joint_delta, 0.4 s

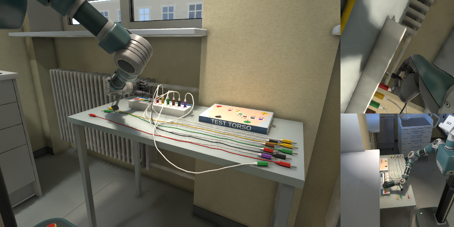R joints 40 34 -87 86 -38 -69 32, 601 -173 76, 62 -73 -27, 76 65 -1, 1, tips 18 35 106, 18 57 108, 7 46 63, -11 43 55, -23 42 51. Torso joints 777. Base. Camera -287 -780 338, 82 47 -32, 49 -87 1

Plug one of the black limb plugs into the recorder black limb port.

R501501501503502499497499t502507496i502491495m500500499r500500500l501500499 B500500500
